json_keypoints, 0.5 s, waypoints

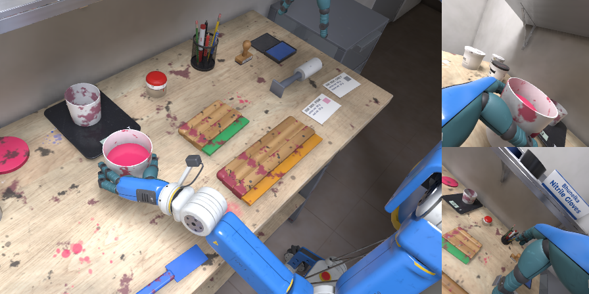R 535 -15 340, 0 0 -100, 100 0 0, 96, tips 15 -12 123, 21 106 124, 4 106 125. L 619 439 113, 84 -42 -34, -44 -90 0, 93, tips 14 11 123, 20 -100 126, 4 -94 126. Camera 204 733 786, 35 -55 -76, -74 -66 14
{"right": {"points": [534.7, -15.1, 460.4, 476.5, -15.5, 340.5, 592.5, -15.5, 340.3], "thumb": [15.0, -12.0, 123.1], "index": [21.2, 105.6, 124.3], "middle": [4.0, 106.3, 125.3]}, "left": {"points": [517.5, 488.8, 153.8, 593.8, 388.1, 113.2, 643.7, 489.6, 113.0], "thumb": [14.1, 10.8, 122.8], "index": [20.3, -100.1, 125.9], "middle": [3.6, -94.5, 125.7]}}

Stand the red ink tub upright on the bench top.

{"right": {"points": [535.1, -16.0, 459.8, 477.0, -16.2, 339.9, 593.0, -16.1, 339.8]}, "left": {"points": [679.4, 460.6, 230.8, 769.7, 404.7, 156.5, 789.2, 499.2, 173.9], "thumb": [17.7, -12.6, 126.6], "index": [20.7, -87.9, 128.8], "middle": [4.3, -83.7, 125.5]}}
